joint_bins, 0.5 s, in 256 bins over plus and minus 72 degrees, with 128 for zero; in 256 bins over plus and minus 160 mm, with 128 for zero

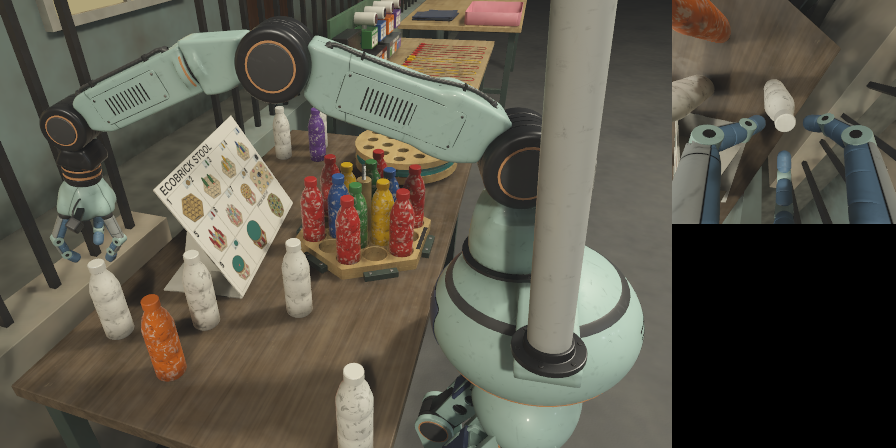R joints -13 56 50 -2 58 13, 691 164 209, 18 4 -98, 98 1 18, 50, tips 0 -33 146, 29 17 147, -28 17 147. Torso joints 298. Base. Camera 2 716 724, 30 -79 -54, -94 -33 -4

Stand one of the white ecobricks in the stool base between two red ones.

128 135 124 127 126 129 58 128 135 128 122 124 128 135 123 128 128 128 128 128
